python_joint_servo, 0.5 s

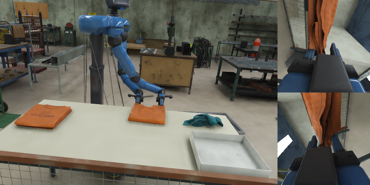R joints -26 26 42 -63 -106 -150, 501 -225 17, -1 -96 -29, 0 29 -96, 50. L joints -45 -3 73 101 -47 -22, 292 -220 18, -1 -99 -10, 0 -10 99, 49. Torso joints 686. Base. Camera 364 -1862 736, -4 94 -35, 100 6 6
right.servo_j([-0.449, 0.445, 0.735, -1.103, -1.855, -2.619])
right.gripper.move(0.050)
left.servo_j([-0.785, -0.053, 1.271, 1.768, -0.812, -0.390])
left.gripper.move(0.049)
torso.move(0.686)
base.move(0.000, 0.000, 0.000)

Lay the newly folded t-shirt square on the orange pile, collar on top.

right.servo_j([-0.456, 0.469, 0.673, -1.090, -1.844, -2.582])
right.gripper.move(0.036)
left.servo_j([-0.782, -0.047, 1.243, 1.788, -0.819, -0.419])
left.gripper.move(0.029)
